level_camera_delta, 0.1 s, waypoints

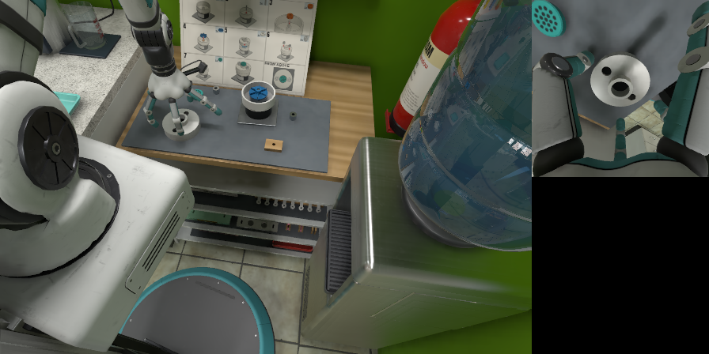R -241 636 639, 0 100 0, -37 0 -93, 121, tips 0 -69 146, 112 -36 129, 40 56 147, -40 56 147, -111 -36 131. Base. Camera 704, 1 83 55, 100 -2 0

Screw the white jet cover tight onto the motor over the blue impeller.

R501523498500500500499t500500500i500500500m500500500r500500500l499499499 B500500500
